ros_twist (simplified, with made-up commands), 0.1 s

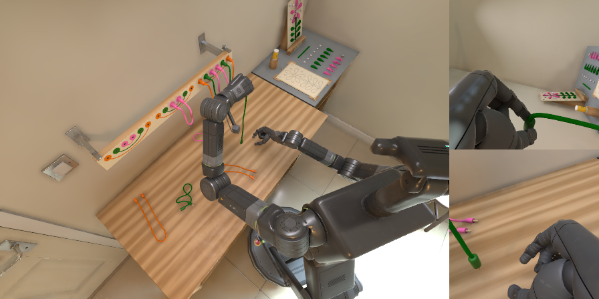R 524 72 67, 12 70 -71, 98 -17 0, 18, tips 15 24 124, 15 70 125, 6 44 74, -9 41 66, -21 39 59. L 563 148 455, 71 -33 -63, 0 89 -46, 2, tips 14 -35 124, 16 -58 126, 7 -44 64, -10 -43 56, -22 -42 52. Base. Camera -4 420 1100, 45 -15 -88, -35 -94 -2

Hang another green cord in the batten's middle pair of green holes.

right_twist: {linear: {x: 0.018, y: 0.063, z: 0.005}, angular: {x: 0.06, y: 0.00, z: 0.00}}
right_gripper: {position: 0.018}
right_thumb: {thumb_x: 0.000, thumb_y: 0.000, thumb_z: 0.000}
right_index: {index_x: 0.000, index_y: 0.000, index_z: 0.000}
right_middle: {middle_x: 0.000, middle_y: 0.000, middle_z: 0.000}
right_ring: {ring_x: 0.000, ring_y: 0.000, ring_z: 0.000}
right_little: {little_x: 0.000, little_y: 0.000, little_z: 0.000}
left_twist: {linear: {x: 0.000, y: 0.000, z: 0.000}, angular: {x: 0.00, y: 0.00, z: 0.00}}
left_gripper: {position: 0.000}
left_thumb: {thumb_x: 0.000, thumb_y: 0.000, thumb_z: 0.000}
left_index: {index_x: 0.000, index_y: 0.000, index_z: 0.000}
left_middle: {middle_x: 0.000, middle_y: 0.000, middle_z: 0.000}
left_ring: {ring_x: 0.000, ring_y: 0.000, ring_z: 0.000}
left_little: {little_x: 0.000, little_y: 0.000, little_z: 0.000}
cmd_vel: {linear: {x: 0.000, y: 0.000}, angular: {z: 0.00}}
